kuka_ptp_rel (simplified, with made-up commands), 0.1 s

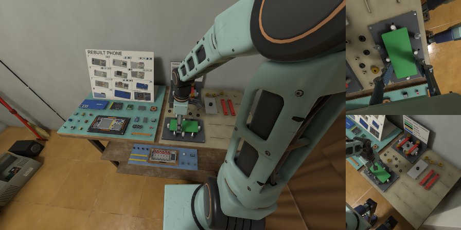R joints 6 12 24 125 -6 45 -63, 388 99 43, 0 0 -100, -99 10 0, 71. Torso joints 290. Base. Head 0 49. Camera -2 135 559, 66 0 -75, 0 -100 0

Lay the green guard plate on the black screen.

PTP_REL {A1 -0.07, A2 0.23, A3 -0.04, A4 0.10, A5 -0.16, A6 -0.30, A7 0.15}
GRIP(61.3)
